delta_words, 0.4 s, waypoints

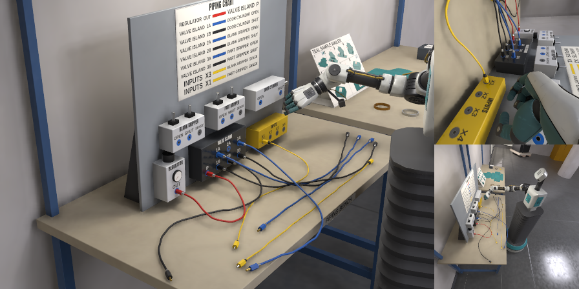R 266 811 2148, -61 67 42, -57 0 -82, 12, tips 17 28 106, 17 66 108, 7 44 74, -10 40 66, -22 39 59. Base. Camera 963, 0 40 92, 100 1 0

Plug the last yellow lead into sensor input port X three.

R right 82 down 31 near 38 tipnear 1 cw 26 open 1t500500500i500500500m500500500l501500500 B500500500
